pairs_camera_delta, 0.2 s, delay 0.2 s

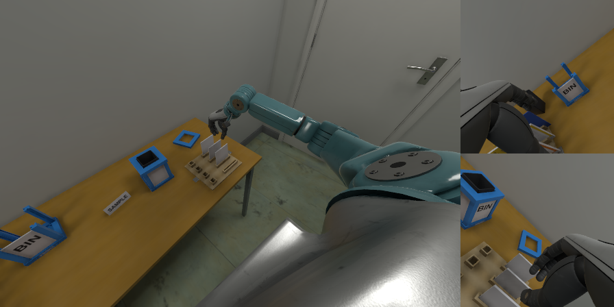R -48 -81 705, 0 68 73, -76 -48 44, 25, tips 15 27 125, 21 67 125, 4 67 126. L -530 274 266, 0 68 73, 84 40 -37, 96, tips 15 12 123, 21 -106 124, 4 -106 125. Base. Head -39 47. Camera 654, 0 -68 -73

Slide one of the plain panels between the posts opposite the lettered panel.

R: position x=-1 y=+0 z=-1 rotation rx=+0.1 ry=+0.2 rz=-0.2 grip=+1 thumb thumb_x=+0 thumb_y=+0 thumb_z=+0 index index_x=+0 index_y=+0 index_z=+0 middle middle_x=+0 middle_y=+0 middle_z=+0 | L: position x=-1 y=+1 z=+0 rotation rx=+0.2 ry=+0.1 rz=-0.1 | base forward=-2 left=-6 turn_left=-0.8 | head pan=+0.1 tilt=+0.0
